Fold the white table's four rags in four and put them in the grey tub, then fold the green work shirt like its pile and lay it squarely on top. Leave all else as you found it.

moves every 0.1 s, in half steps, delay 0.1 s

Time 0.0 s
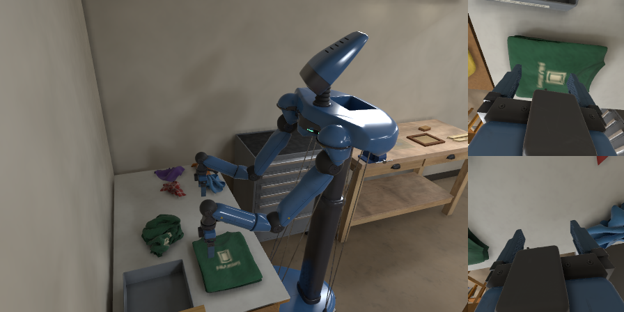C528 R460772635500600500475500597094e537733629 L480761505500600500475500597094e555727515

hold
R476488498500508500500
R437472495500522500500
R414464495500530500500
R410462494500530500500
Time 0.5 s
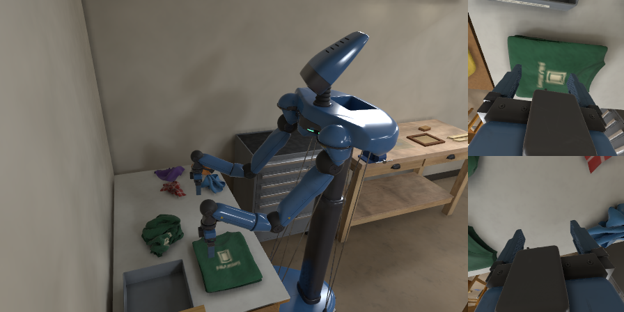C528 R451768634500600500486500599094e531729629 L480761505500600500475500597094e555727515

R414458495500530500500 L500500500
R421456495500532500500
R428456496500532503500
R437456498500530503500
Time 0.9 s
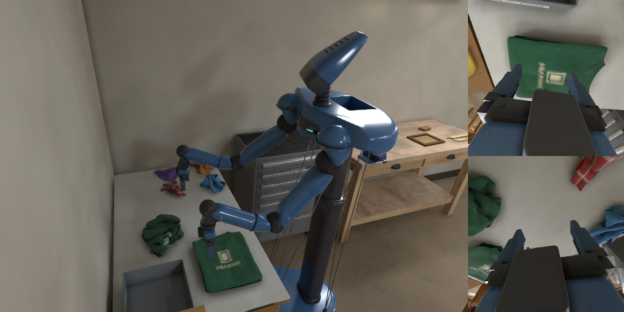C528 R433759633501600500510500599094e513715629 L479761505500600500475500597094e555727515

R448454501500530500500
R458454504500532500500
R467454506499532502500
R474454507500530503500
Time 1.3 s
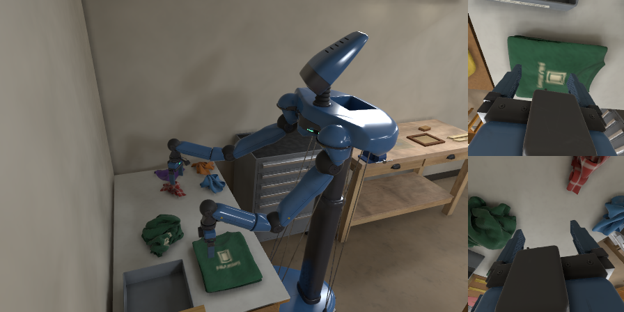C528 R422750633501600500534500594094e501701629 L480761505500600500475500597094e555727515

R478452508502530501500
R481452508500530500500
R482452509500532500500
R484452507500532500500
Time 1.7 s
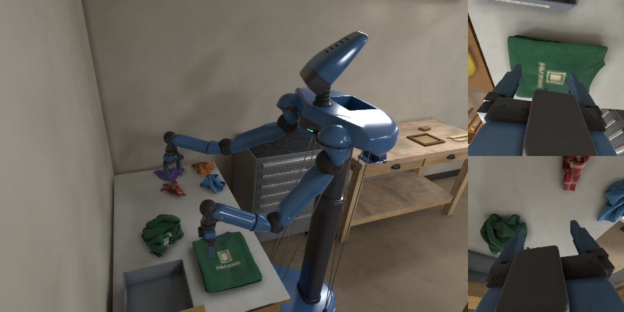C528 R417739635500600500555500583094e496691630 L480761505500600500475500597094e555727515

R484450507500530500500
R484450507500530500500
R485450509500530500500
R488448508500530500500
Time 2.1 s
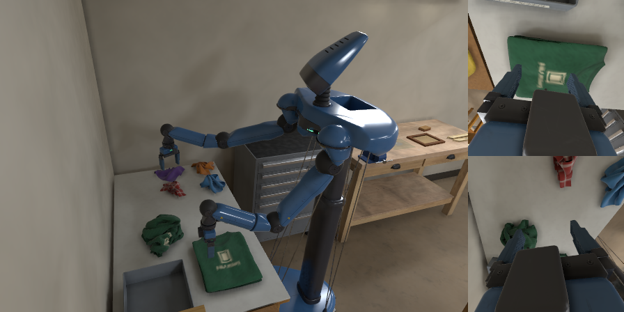C528 R413729637500600500574500568094e492682631 L480761505500600500475500597094e555727515

R488448508500532500500
R489448507500532500500
R491446508499530502500
R492444509500530500500
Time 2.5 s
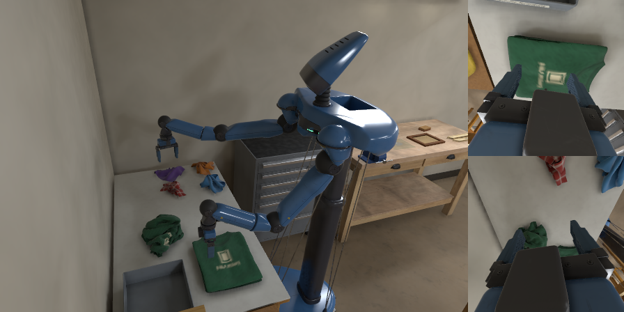C528 R410717638500600500588500548094e489671632 L480761505500600500475500597094e555727515

R495444509500530500500
R498444509500530500500
R499460507500524500500
R500482503
